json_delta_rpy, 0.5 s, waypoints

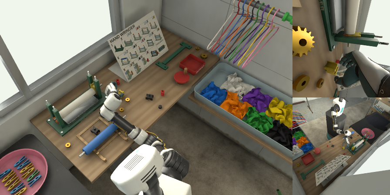R 564 -557 61, -14 -77 -62, 99 -17 -1, 44, tips 16 17 124, 21 77 125, 4 77 125, -13 77 122, -27 79 109. Base. Camera -39 252 1255, 29 -55 -78, -89 -46 0

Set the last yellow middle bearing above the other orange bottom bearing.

{"arm": {"position": {"x": 0.0, "y": -0.6, "z": -15.2}, "rotation": {"roll": -0.1, "pitch": 0.0, "yaw": 0.0}, "thumb": {"thumb_x": 0.2, "thumb_y": 0.2, "thumb_z": -0.1}, "index": {"index_x": 0.0, "index_y": -0.2, "index_z": 0.0}, "middle": {"middle_x": 0.0, "middle_y": -0.1, "middle_z": 0.0}, "ring": {"ring_x": 0.0, "ring_y": -0.5, "ring_z": 0.0}, "little": {"little_x": -0.1, "little_y": -0.2, "little_z": 0.0}}}
